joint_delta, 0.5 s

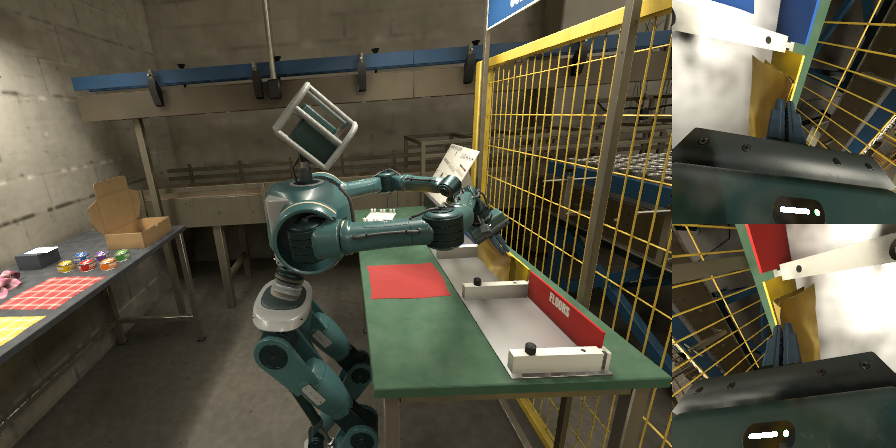R joints 94 10 -93 76 62 -76 -19, 618 3 127, 58 0 -82, -82 0 -58, 2. L joints 90 38 -86 92 61 -74 -33, 618 177 129, 58 1 -82, 82 0 58, 2. Torso joints 358. Base. Camera 155 -997 559, -5 95 -30, 100 3 -7

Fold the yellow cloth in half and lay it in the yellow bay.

R483523479588439495585498 L471536486583436512564498 B500500500
